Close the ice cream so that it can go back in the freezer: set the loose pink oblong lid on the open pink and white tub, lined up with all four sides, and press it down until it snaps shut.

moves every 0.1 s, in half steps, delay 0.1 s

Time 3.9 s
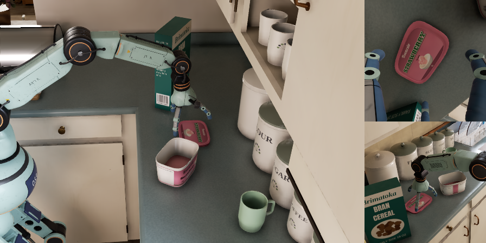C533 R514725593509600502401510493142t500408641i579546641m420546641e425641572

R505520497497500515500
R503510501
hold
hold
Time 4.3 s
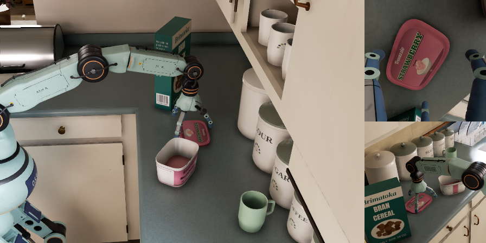C533 R515729592497600500400497493142t500408641i579546641m420546641e432654573

hold
hold
R502504499
R502506499498498501500
R502508499
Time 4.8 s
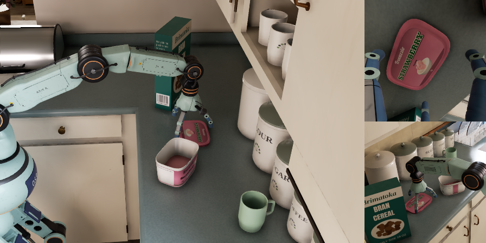C533 R515730592497600500400497493142t500408641i579546641m420546641e433655573

R503508498
R503508498
R502508499
R502508499
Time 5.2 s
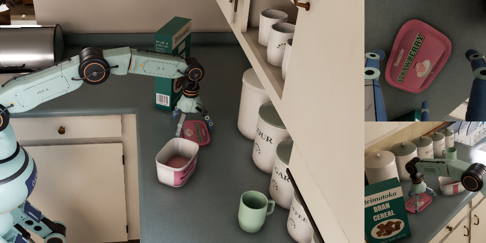C533 R516731592497600499400497493142t500408641i579546641m420546641e433656573

R500510500
R500512500
R500512500
R500512500
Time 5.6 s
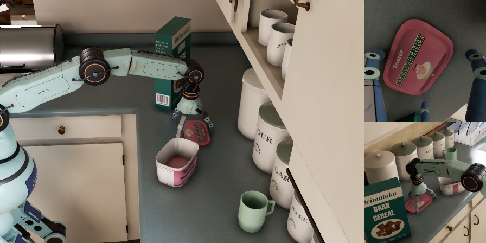C533 R516733592497600499400497493142t500408641i579546641m420546641e434657573

R500512500
R500512500
R500512500
R500510500
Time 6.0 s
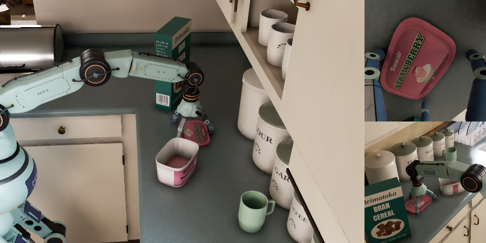C533 R516736592497600499400497493142t500408641i579546641m420546641e434658574

R500510500
R500500500
hold
hold
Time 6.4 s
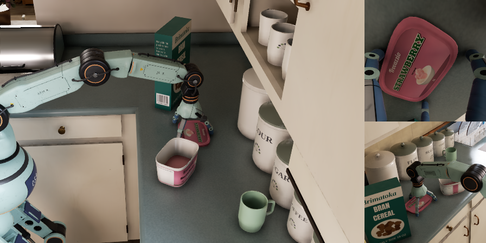C533 R516737592498600499400498493142t500407640i579546641m420546641e434658573

hold
hold
hold
R500498500t500507504i496498503m505498503
R500494500t500513506i491495506m510495506
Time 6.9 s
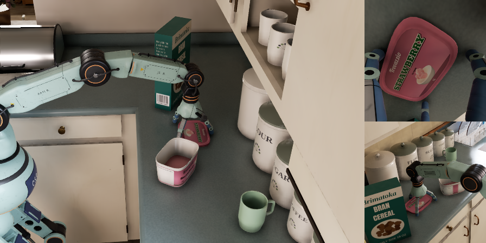C533 R516737592497600499400497493142t500408640i579546641m420546641e434658574

Ri490495506m510495506
Rt500509504i490495504m509495504
Rt500504502i491495502m500499500
R497504499t500495498i495497501m503498501
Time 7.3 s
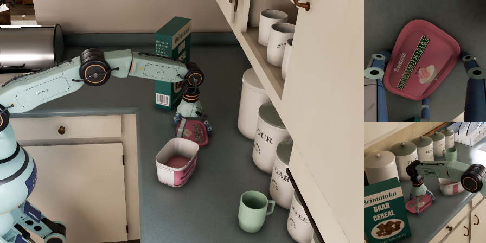C533 R516736592498600499400498493142t500416645i569541646m429542646e434658573

Rt500499499i497497502m507495503
Rt500503501i496496503m511494505
Ri497497502m507495503
Rt500511505i492494501m509493502
